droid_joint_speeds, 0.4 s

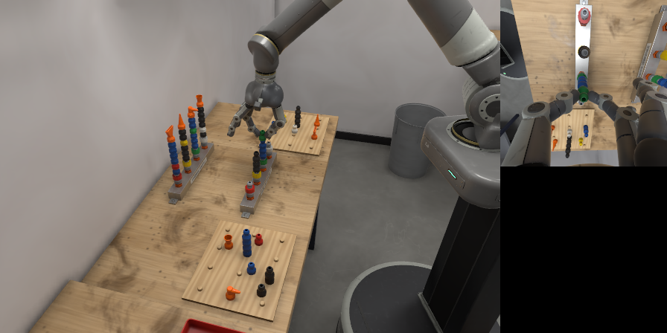R joints 26 35 -7 99 -7 51 -25, 556 -295 174, 4 -2 -100, 91 -40 5, 12, tips 0 -19 175, 30 95 176, 0 16 178, -30 95 176. Torso joints 804. Base. Camera 708 776 840, -8 -80 -60, -99 12 -2

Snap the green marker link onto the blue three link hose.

[0.07, 0.08, 0.08, -0.01, -0.03, -0.09, 0.06, 1.00, 0.000, 0.000, 0.000, 0.000, 0.000, 0.000, 0.000, 0.000, 0.000, 0.000, 0.000, 0.000, 0.003, 0.000, 0.000, 0.000]
